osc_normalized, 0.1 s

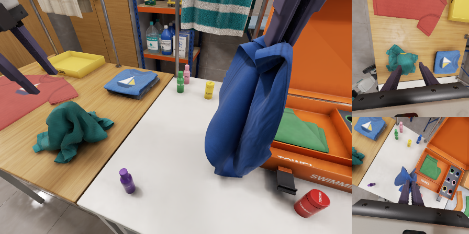R 365 -163 1117, 28 -13 -95, -11 -99 10, 8. L 538 291 982, 19 -9 -98, 94 -26 20, 60. Base. Head -5 42. Camera 153 -7 1178, 74 -7 -67, -9 -100 0

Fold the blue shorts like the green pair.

[0.000, 0.000, 0.000, 0.000, 0.000, 0.000, 0.89, 0.000, 0.000, 0.000, 0.000, 0.000, 0.000, 0.06, 0.000, 0.000, 0.000, 0.000, 0.000]
